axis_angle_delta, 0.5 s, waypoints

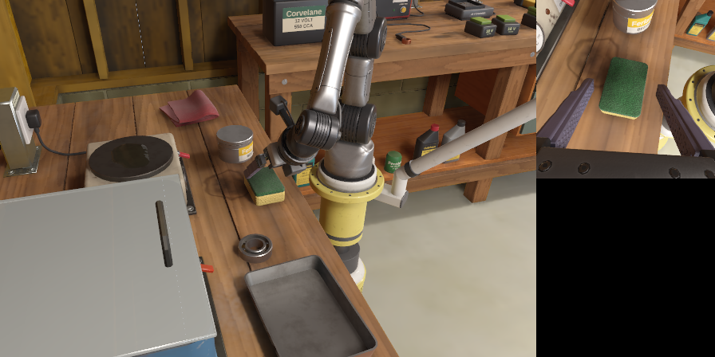R 200 -90 76, -37 -61 -70, -85 52 0, 80. Camera 883 342 590, -70 -45 -56, -54 84 0

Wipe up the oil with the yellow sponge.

position: -1.2 -1.9 -4.6; rotation: 0.22 -0.66 0.72 0.2
